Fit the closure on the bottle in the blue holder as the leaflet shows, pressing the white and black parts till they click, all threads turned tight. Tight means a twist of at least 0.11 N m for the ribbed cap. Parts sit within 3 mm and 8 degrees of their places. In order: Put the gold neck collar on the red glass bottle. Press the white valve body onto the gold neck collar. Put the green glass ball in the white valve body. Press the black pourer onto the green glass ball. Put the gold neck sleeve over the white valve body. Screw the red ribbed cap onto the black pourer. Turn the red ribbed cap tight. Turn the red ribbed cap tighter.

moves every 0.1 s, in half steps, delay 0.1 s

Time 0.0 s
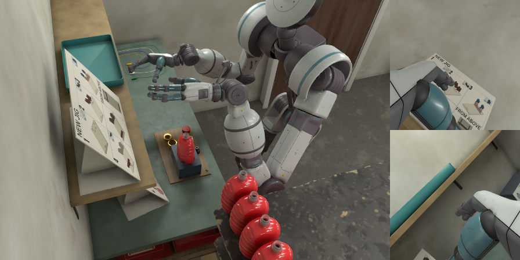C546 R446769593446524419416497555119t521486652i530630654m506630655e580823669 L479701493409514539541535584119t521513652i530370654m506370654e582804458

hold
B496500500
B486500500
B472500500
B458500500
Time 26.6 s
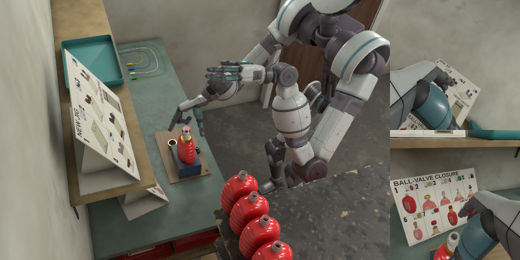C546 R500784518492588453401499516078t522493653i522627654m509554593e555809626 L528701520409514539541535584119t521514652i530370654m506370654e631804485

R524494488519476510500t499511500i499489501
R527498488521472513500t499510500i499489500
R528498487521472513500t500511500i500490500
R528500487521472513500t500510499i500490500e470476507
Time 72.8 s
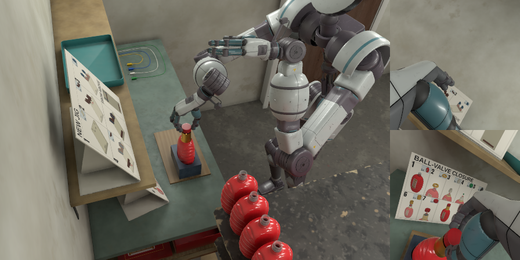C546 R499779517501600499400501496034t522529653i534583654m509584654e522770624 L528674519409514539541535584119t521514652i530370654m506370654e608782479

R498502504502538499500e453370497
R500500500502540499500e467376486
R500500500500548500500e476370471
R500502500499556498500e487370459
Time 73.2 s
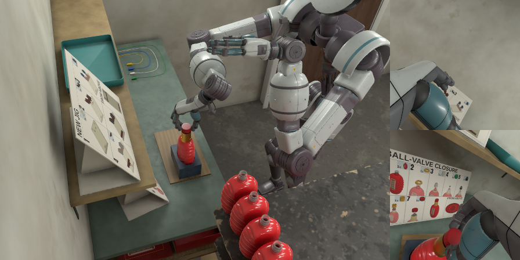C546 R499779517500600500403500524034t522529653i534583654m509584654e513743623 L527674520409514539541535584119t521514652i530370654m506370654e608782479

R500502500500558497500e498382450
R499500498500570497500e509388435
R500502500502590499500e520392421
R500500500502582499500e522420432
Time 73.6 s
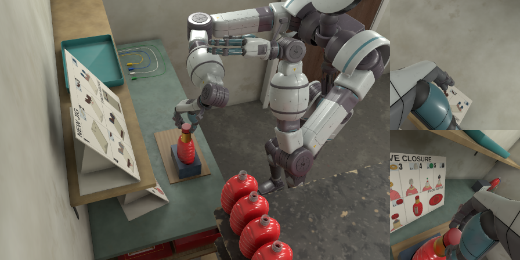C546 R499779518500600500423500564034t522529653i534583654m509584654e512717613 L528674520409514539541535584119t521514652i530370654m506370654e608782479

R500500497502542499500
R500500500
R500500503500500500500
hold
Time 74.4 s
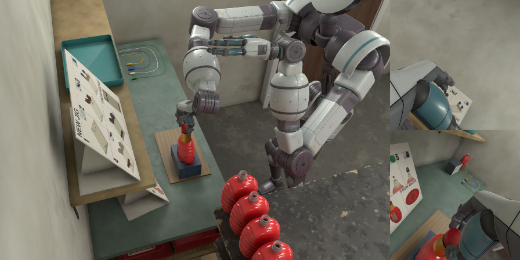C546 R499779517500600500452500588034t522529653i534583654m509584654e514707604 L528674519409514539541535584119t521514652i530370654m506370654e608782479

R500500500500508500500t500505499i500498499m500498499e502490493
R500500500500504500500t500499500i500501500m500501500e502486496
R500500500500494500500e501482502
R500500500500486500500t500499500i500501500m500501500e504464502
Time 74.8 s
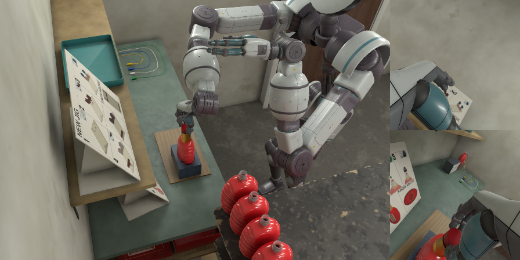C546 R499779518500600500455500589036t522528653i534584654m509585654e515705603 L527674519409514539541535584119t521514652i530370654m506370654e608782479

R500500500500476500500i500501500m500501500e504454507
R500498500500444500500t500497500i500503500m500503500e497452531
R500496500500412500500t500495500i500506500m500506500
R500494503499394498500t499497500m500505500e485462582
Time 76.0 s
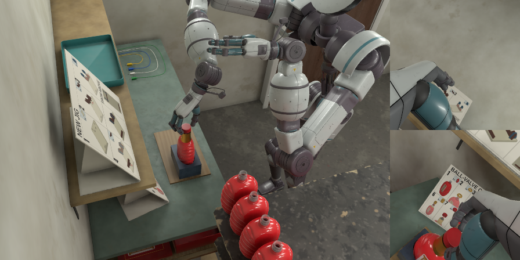C546 R499779518500600502422501437046t522525653i534591654m509591654e510691645 L527674519409514539541535584119t521514652i530370654m506370654e608782479

R497498500497430497500
R497498497497438497500
R497502500499442498500
R497500500499442498500
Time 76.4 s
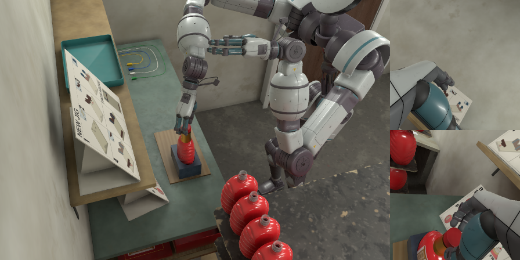C546 R499778518500600501464501407046t522525653i534591654m509591654e511693652 L528674519409514539541535584119t521514652i530370654m506370654e608782479

R499498498497442497500e491566508
R499500498497442497500e489596506
R497502500499442498500e491608495
R497500500500436500500e495614475
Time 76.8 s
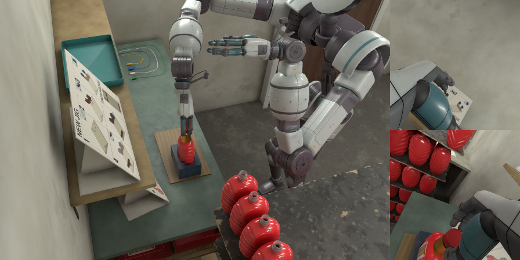C546 R499778517500600500506500400046t522525653i534591654m509591654e509705654 L528674519409514539541535584119t521514652i530370654m506370654e608782479

R498500501502424499500e500620450
R498500501502416499500e504604427
R499504498502408499500
R500504497502410499500
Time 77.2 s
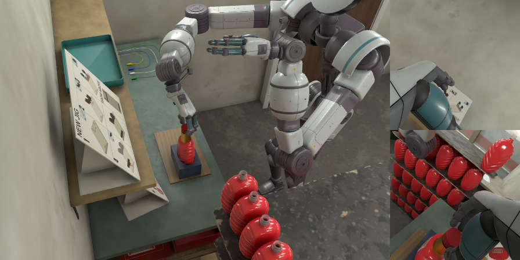C546 R498778518499600499556500417046t522525653i534591654m509591654e509728645 L527674520409514538541535584119t521514652i530370654m506370654e608782479

R500498497503442497500
hold
hold
R501500504501500502500
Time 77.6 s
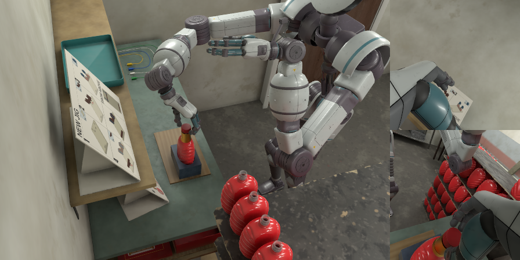C546 R499778517501600500586499448046t522525653i534591654m509591654e510732631 L527674519409514539541535584119t521514652i530370654m506370654e608782479

hold
hold
hold
R499500498t500501500
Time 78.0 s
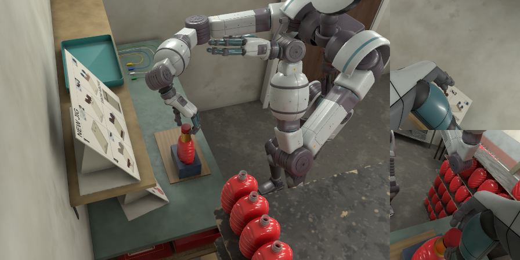C546 R499778518500600500586500448046t522525653i534591654m509591654e509732632 L527674520409514539541535584119t521514652i530370654m506370654e608782479

R500500500500496500500t500504500i500497500m500497500
R500500500500492500500t500505500i500495500m500495500
R499502498500490500500t500505500
R499502498500490500500t500505500i500496500m500495500
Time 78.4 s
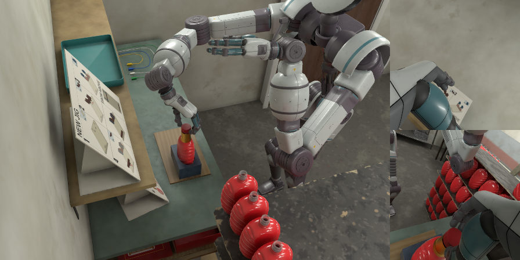C546 R498778518500600500587500452039t522528653i534587654m509588654e510732630 L527674520409514539541535584119t521514652i530370654m506370654e608782479

R500500500500498500500t499500500i500496500m500495500
R500500500500506500500i499500500m500499500
R500500500500512500500t500507498i499498499m500499499
R500500500500514500500t501515497i499496499m500496498
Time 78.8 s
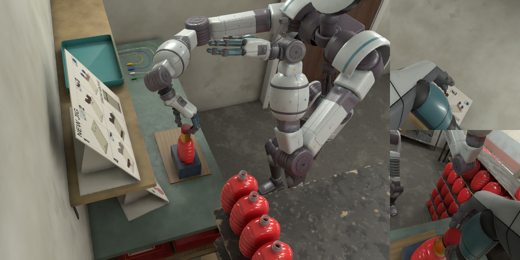C546 R498779517500600500588500452037t521528654i534585655m509585655e510732630 L527674519409514539541535584119t521514652i530370654m506370654e608782479

R500500500500518500500t502520495i499492498m499493497e497494521
R500500500500528500500t502517496m499492498
R498498501500556500500t502517496i499491498
R501498502500584500500m500492498e496482589
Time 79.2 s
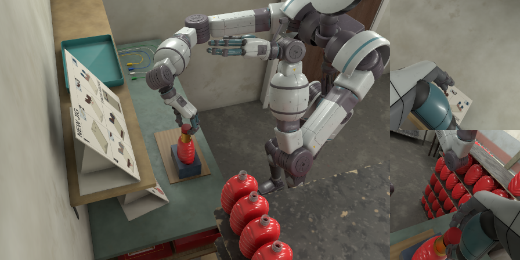C546 R498779517500600500580500440033t522532653i533586654m509586654e509731634 L527674519409514539541535584119t521514652i530370654m506370654e608782479

R501498504498590501500e498466592
R501498504497584500500
R501498502497578500500e502466558
R502500499498572501500
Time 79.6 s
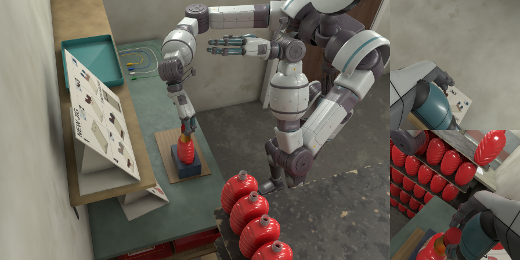C546 R498779518500600501531501405033t522532653i534585654m509585654e509726651 L528673520409514539541535584119t521514652i530370654m506370654e608782479

R502498499498566501500
R502498499498566501500e500458516
R500498500498566501500
R500498500500568503500
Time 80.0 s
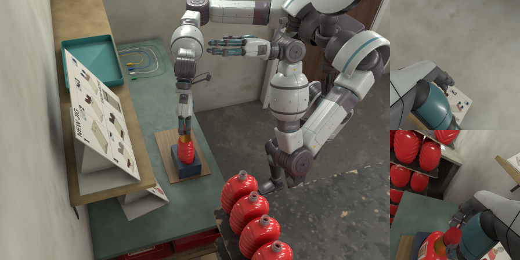C546 R498779518501600501481501402033t522532653i534585654m509585654e509719657 L527674519409514539541535584119t521514652i530370654m506370654e608782479

R500498500501570502500e497488481
R502498499501576502500
R502498499501584502500e496494449
R502500499501592502500
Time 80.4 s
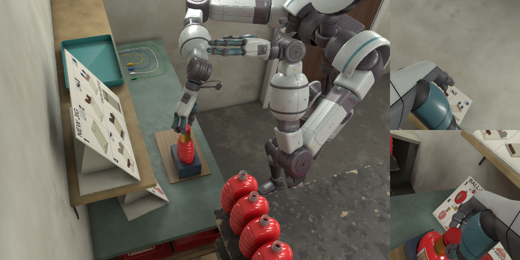C546 R499779518501600500429501429033t522532653i534585654m509585654e508716651 L527674519409514539541535584119t521514652i530370654m506370654e608782479

R500500497501600502500e497496409
R500500497503606500500
R499498498504608502500e505504384
R502500499504608502500e513474380
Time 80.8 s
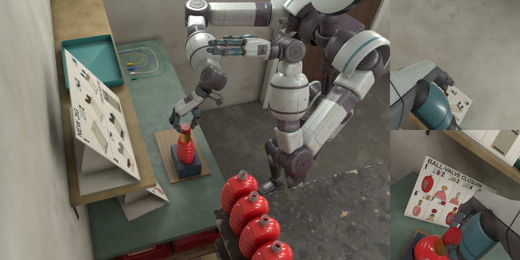C546 R499779518502600498401501485033t522532653i534585654m509585654e508717637 L527674520409514539541535584119t521514652i530370654m506370654e608782479

R502500499506608501500e521428378
R502498499506608501500e531402381
R500500500504608499500e537404388
R500498500503592500500e537422410
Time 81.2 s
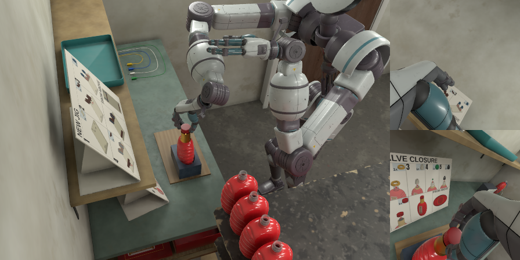C546 R499779517501600499420501560033t522532653i534585654m509585654e512705614 L527674519409514539541535584119t521514652i530370654m506370654e608782479

R498496501503552500500
hold
R498498504502502499500
hold
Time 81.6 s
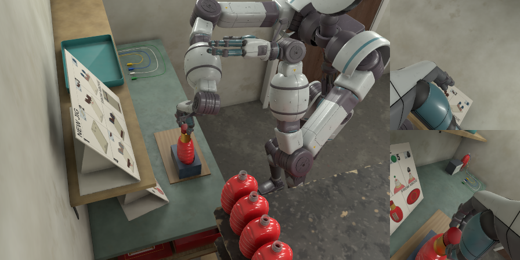C546 R498779517500600500452500588033t522532653i534585654m509585654e516696602 L527674519409514539541535584119t521514652i530370654m506370654e608782479

hold
R502498499
R502498499
hold
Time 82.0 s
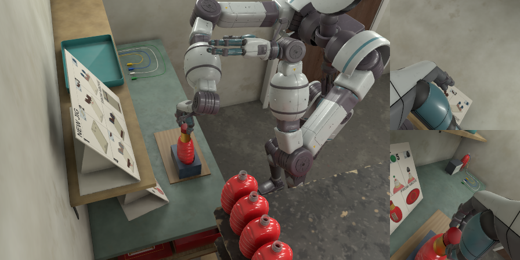C546 R499779517500600500452500588033t522532653i534585654m509585654e516696602 L527674519409514539541535584119t521514652i530370654m506370654e608782479

hold
R500496500500506500500t501514497i499493499m500493498e505486493
R502496499500508500500t500506499i500497499m500497499e508480488
R502496499500502500500t500499500i500501500m500501500e508476491
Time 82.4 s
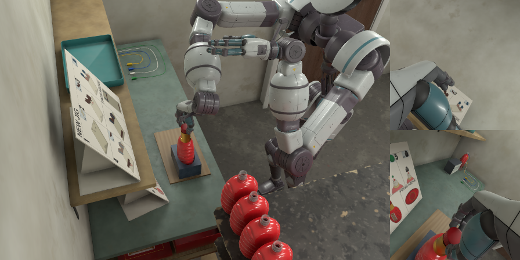C546 R499779517500600500454500589033t522532653i534585654m509585654e517695601 L527674520409514539541535584119t521514652i530370654m506370654e608782479

R500496500500494500500e506478498
R500498503500486500500i500501500m500501500e501484504
R501498502500476500500t500500499i500501500m500501500
R498500501500444500500t500498500i500502500m500502500
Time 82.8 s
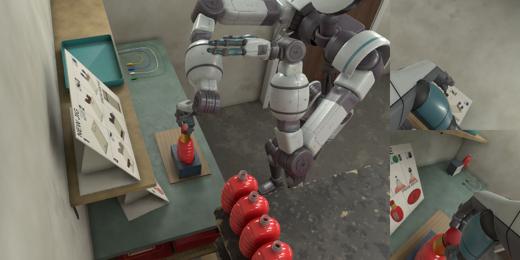C546 R499779517500600500448500586037t522529653i534587654m509587654e518691601 L528674519409514539541535584119t521514652i530370654m506370654e608782479

R497498500500412500500t500496500i500504500m500504500e489466559
R500498503500396500500t500496500
R503498503499390498500t500497500i500501500
R500500503497390500500i499500500
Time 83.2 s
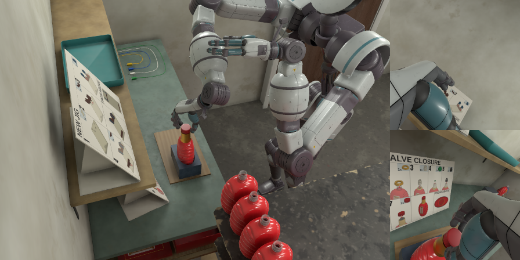C546 R499778517500600501408500538044t522526653i534591654m509590654e516685611 L528674519409514539541535584119t521514652i530370654m506370654e608782479

R498500501497390500500e482498616
R500502503497392500500i500501500
R501500502497394500500e490512610
R501500502497404497500
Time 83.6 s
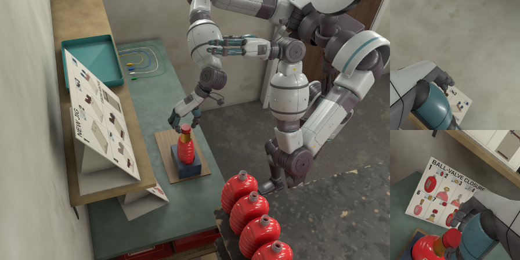C546 R498779517500600502408500461046t522525653i533591654m509591654e512685634 L527674519409514539541535584119t521514652i530370654m506370654e608782479

R498498501497416497500e498512569
R498500501496426498500
R497500500496434498500e501506538
R498502501497440497500
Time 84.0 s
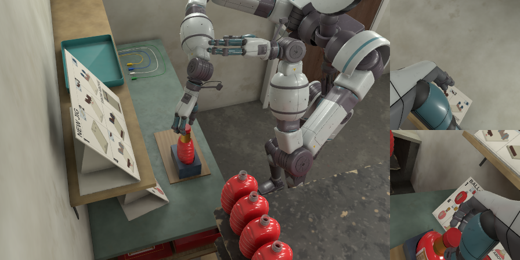C546 R499779517499600501447501415046t522525653i534591654m509591654e512687648 L527674520409514539541535584119t521514652i530370654m506370654e608782479

R497498500499444498500
R499500498499446498500
R499500498499446498500e487574516
R499500498499444498500e485606513
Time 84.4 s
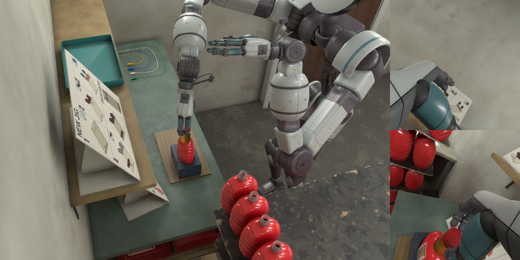C546 R499778517499600501485500401046t522525653i534591654m509591654e511691652 L528674519409514539541535584119t521514652i530370654m506370654e608782479

R498504501500444497500e487614503
R497500500500440497500e493612488
R497502500500430497500e496618467
R499502498500420500500e501618442
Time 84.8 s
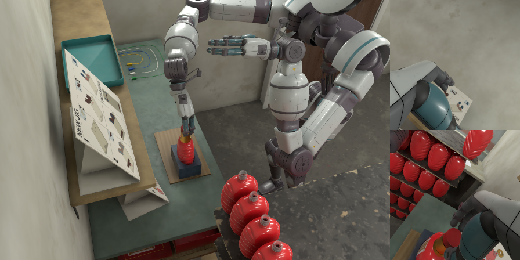C546 R498778518499600500535500406046t522525653i534591654m509591654e508719651 L527674520409514539541535584119t521514652i530370654m506370654e608782479

R502504499502410499500e507600414
R499502498502402499500
R500502497502424499500
hold
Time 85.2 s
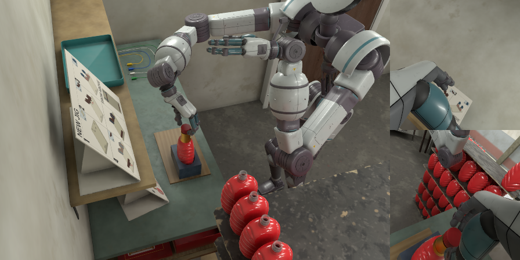C546 R498779517500600498581499442046t522525653i534591654m509591654e509732637 L527674520409514538541535584119t521514652i530370654m506370654e608782479

R503498500504492499500
R501498504503500500500
Rm500499500
R500502500500498500500t500504500i500496500m500496500
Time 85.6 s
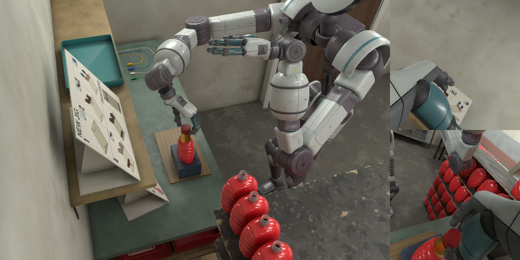C546 R498779518500600500586500448046t522525653i534591654m509591654e510732631 L528674520409514539541535584119t521514652i530370654m506370654e608782479

R500502497500492500500t500505500m500495500
R500500497502490499500i500495500m500495500
R500500500502490499500t499504500i500496500m500495500
R500500500500496500500t499499500i500496500m500495500
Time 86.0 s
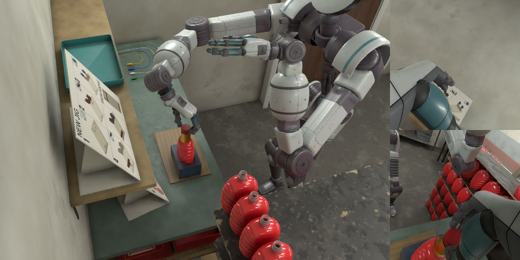C546 R498779517501600500588499453038t522528653i534587654m509586655e510732630 L527674519409514539541535584119t521514652i530370654m506370654e608782479

R500500500501504502500i500496500m500501500
R500500500501510502500t500501500i499500500m500499500
R500500500500512500500t500510499i499499500m500496499
R500500500500516500500t501515497i499496499m500493498
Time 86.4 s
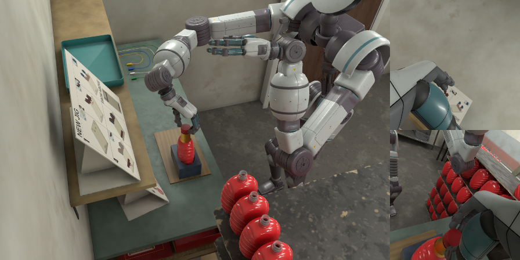C546 R498779517500600501587500450037t522527653i533584655m509585655e510732630 L528674519409514539541535584119t521514652i530370654m506370654e608782479

R498500501500524500500e496496529
R498500501498548501500t501513497i500493498m500492497
R500498500498578501500t501514497m499491497e495486585
R501498502497590500500t501513498e497470591
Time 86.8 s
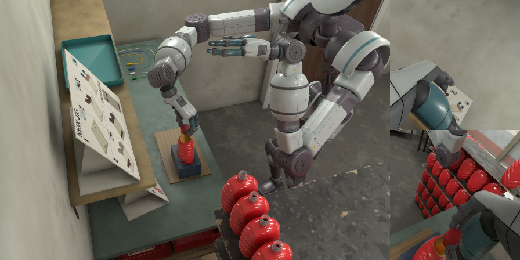C546 R498779517500600501570501428034t522530653i534584654m509584655e509732637 L527674519409514539541535584119t521514652i530370654m506370654e608782479

R501498502497586500500t501516497
R501498502497580500500t502518496i499492499m500490497
R502498499497574500500e501468548
R502498499498570501500i499492498
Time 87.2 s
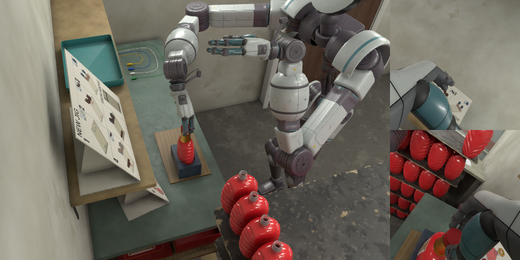C546 R498779517500600501515501401033t522530653i534583655m509584655e509726652 L527674520409514539541535584119t521514652i530370654m506370654e608782479

R500498500498568501500e500456518
R501498502498568501500
R501498502498570501500
R502498499500570500500e497488481
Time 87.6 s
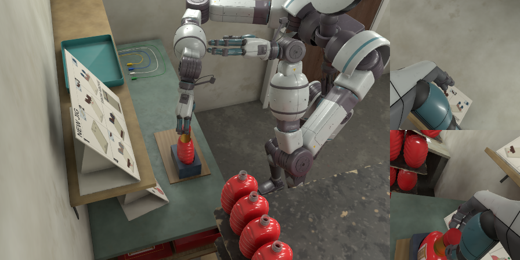C546 R498779517501600500465500406033t522530653i534583654m509584655e509718657 L527674519409514539541535584119t521514652i530370654m506370654e608782479

R502498499501576502500
R502498499501584502500
R502498499501590502500e497496430
R500500497501598502500
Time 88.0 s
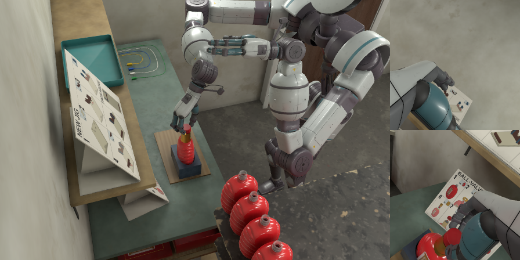C546 R499779517502600499415501448033t522530653i534583654m509584655e508717648 L527674520409514539541535584119t521514652i530370654m506370654e608782479

R500498497504606502500e502498392
R500500497504608502500
R503500497504608502500e511478382
R503500497506608501500e518432381
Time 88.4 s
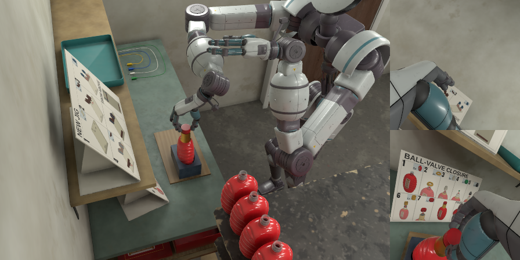C546 R498779517501600498401501513033t522530653i534583654m509584655e508718632 L527674519409514538541535584119t521514652i530370654m506370654e608782479

R502498499506608501500e527404382
R502498499504608499500e536402390
R500498500504596499500e537418407
R500496500504556499500
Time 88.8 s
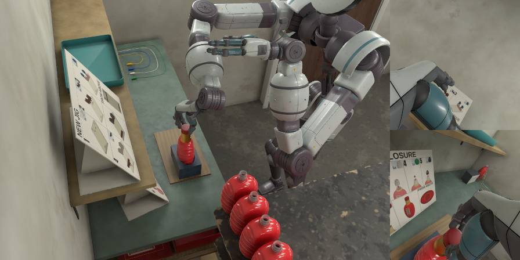C546 R498779517500600499445501583033t522530653i534583654m509584655e515698605 L528674519409514538541535584119t521514652i530370654m506370654e608782479

hold
R501496502502502499500
Rt501513497i499495499m500493498
hold
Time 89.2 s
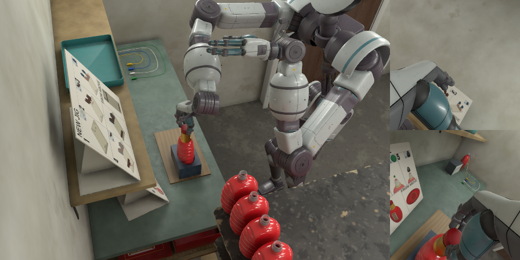C546 R498779517500600500452500588033t522530653i534583654m509584655e516697602 L527674520409514539541535584119t521514652i530370654m506370654e608782479

hold
hold
Rt502512498e503492497
R498498501500506500500t501506499i499498500m500496499e506486495
